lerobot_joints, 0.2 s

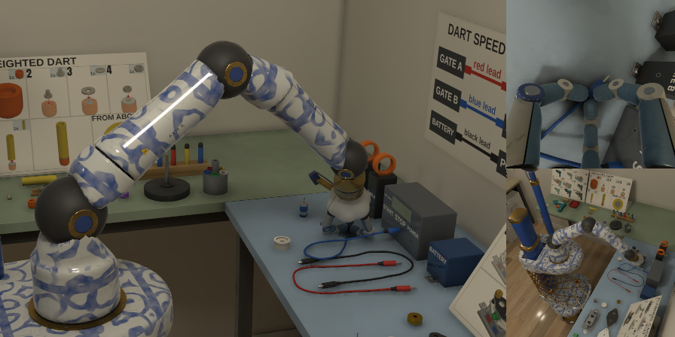R joints -6 48 -6 86 -125 -35 149, 680 127 6, 35 42 -84, 93 -22 28, 8, tips 0 -12 133, 11 6 132, -10 6 133. Torso joints 473. Base. Camera -169 -1089 722, 42 83 -37, 90 -44 3
{"j1.pos": -6.2, "j2.pos": 47.8, "j3.pos": -5.9, "j4.pos": 86.0, "j5.pos": -124.8, "j6.pos": -35.0, "j7.pos": 148.7, "grip.pos": 6, "thumb_x.pos": 0.0, "thumb_y.pos": -12.2, "thumb_z.pos": 132.8, "index_x.pos": 11.1, "index_y.pos": 6.1, "index_z.pos": 132.4, "middle_x.pos": -9.5, "middle_y.pos": 5.8, "middle_z.pos": 133.3, "t1.pos": 473.0, "forward.pos": 0.0, "left.pos": 0.0, "turn_left.pos": 0.0}

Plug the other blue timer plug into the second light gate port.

{"j1.pos": -6.2, "j2.pos": 47.8, "j3.pos": -6.0, "j4.pos": 86.0, "j5.pos": -124.8, "j6.pos": -35.0, "j7.pos": 148.7, "grip.pos": 0, "thumb_x.pos": 0.0, "thumb_y.pos": -9.0, "thumb_z.pos": 130.3, "index_x.pos": 6.0, "index_y.pos": 3.3, "index_z.pos": 129.0, "middle_x.pos": -5.2, "middle_y.pos": 3.0, "middle_z.pos": 129.5, "t1.pos": 472.9, "forward.pos": 0.0, "left.pos": 0.0, "turn_left.pos": 0.0}
